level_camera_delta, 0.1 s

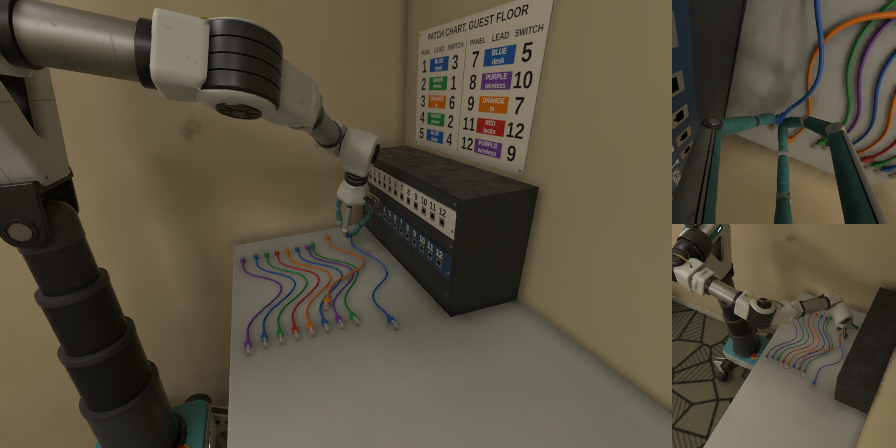R 6 401 848, -15 91 39, -97 -5 -25, 7, tips 0 -21 198, 4 1 199, -4 1 199. Base. Camera 1262, -3 40 92, 100 6 0

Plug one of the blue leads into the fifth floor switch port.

R505481489505517500504t500508498i487493494m514494494 B500500500
